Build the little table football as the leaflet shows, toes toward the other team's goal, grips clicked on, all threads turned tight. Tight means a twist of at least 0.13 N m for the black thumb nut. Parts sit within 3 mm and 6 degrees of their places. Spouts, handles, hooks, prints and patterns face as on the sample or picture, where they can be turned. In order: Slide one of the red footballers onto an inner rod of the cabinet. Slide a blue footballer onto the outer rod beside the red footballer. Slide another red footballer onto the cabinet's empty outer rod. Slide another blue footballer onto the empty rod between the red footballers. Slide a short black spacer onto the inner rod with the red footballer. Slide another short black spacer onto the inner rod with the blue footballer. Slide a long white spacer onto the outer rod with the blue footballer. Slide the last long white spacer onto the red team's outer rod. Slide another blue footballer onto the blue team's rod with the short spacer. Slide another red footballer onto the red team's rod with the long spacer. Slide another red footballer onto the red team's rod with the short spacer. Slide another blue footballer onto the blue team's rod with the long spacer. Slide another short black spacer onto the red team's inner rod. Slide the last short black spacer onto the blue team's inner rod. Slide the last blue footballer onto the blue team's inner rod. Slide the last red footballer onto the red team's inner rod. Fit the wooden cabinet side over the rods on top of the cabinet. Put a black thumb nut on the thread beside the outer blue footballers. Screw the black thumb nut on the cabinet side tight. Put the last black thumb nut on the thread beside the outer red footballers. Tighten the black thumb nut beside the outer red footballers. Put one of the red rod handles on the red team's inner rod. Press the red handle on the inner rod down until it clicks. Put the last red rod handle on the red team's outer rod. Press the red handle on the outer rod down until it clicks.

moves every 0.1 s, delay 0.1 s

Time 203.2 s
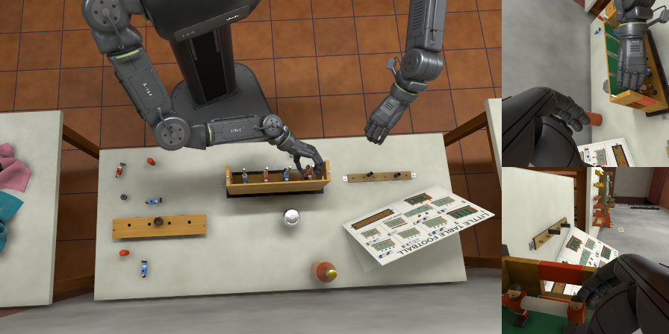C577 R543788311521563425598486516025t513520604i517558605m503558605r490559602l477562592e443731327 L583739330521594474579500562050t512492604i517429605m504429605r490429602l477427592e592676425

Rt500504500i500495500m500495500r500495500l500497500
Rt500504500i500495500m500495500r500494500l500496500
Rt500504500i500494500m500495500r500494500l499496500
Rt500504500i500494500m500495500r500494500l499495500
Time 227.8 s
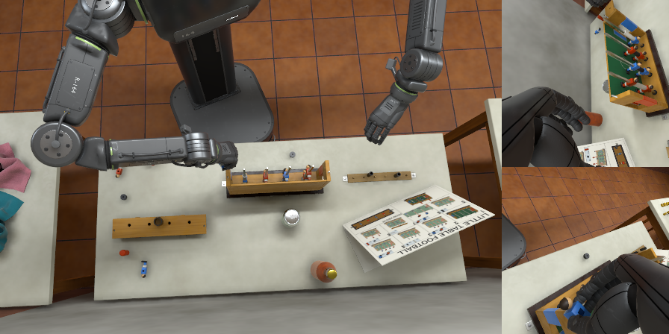C577 R480761313480597486590524536009t513526604i518548606m504548605r489543602l477544592e401687303 L583739330521594474579500562050t512492604i517429605m504429605r490429602l477427592e592676425

R535493484505520496500
R521504489504515496500
R509507494
R502505498501504498500
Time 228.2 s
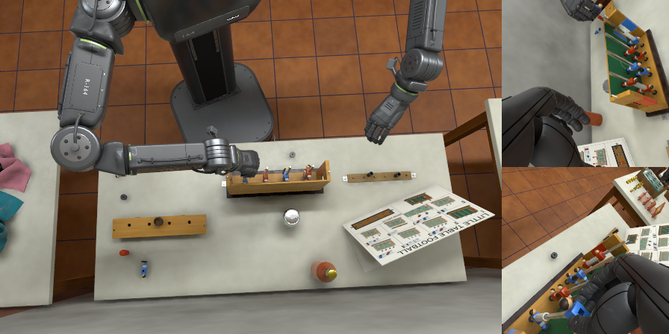C577 R492758309481598495596520517009t513526604i518548606m504548605r489543602l477544592e407688302 L583739330521594474579500562050t512492604i517429605m504429605r490429602l477427592e592676425

hold
hold
R499500500500500500500
hold
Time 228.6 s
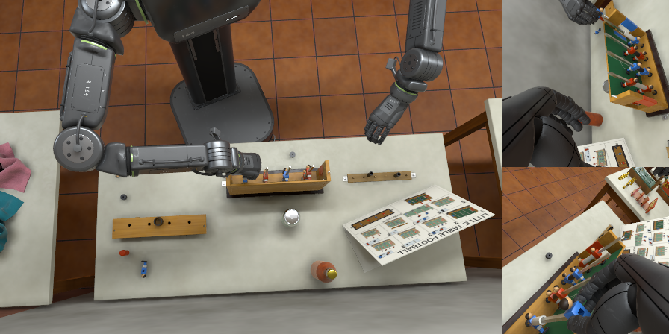C577 R493759308482598497597518514009t513526604i518548606m504548605r489543602l477544592e407689302 L583739330521594473579500562050t512492604i517429605m504429605r490429602l477427592e592676425

hold
hold
R498501501500500499500
R498503500500501497500
R498505500500501496500
